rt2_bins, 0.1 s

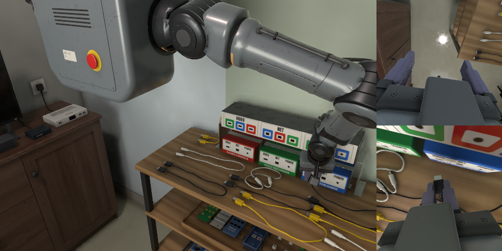R 402 -431 73, 40 16 -90, 40 -92 1, 19. L 360 370 359, 0 0 -100, 0 -100 0, 94. Base. Camera -472 -613 704, 69 55 -46, 60 -80 -5

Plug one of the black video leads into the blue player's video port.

0 129 130 128 127 127 114 255 128 128 128 128 128 128 0 128 128 128
